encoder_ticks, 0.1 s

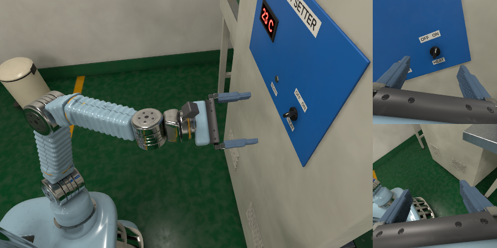R joints 8 -14 -14 95 35 88 100, 379 -295 845, 37 75 -55, 85 -51 -11, 94. L joints -41 14 -12 81 -97 29 -129, 658 101 1001, 100 -1 0, -1 -86 -50, 94. Torso joints 173. Camera 502 -254 1448, 3 63 -78, 99 -11 -5
2141,1888,1889,3133,2444,3048,3180,94,1583,2209,1908,2975,946,2373,580,94,173

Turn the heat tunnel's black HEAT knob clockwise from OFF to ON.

2141,1888,1890,3133,2444,3047,3181,94,1563,2170,1917,3025,934,2403,589,94,173
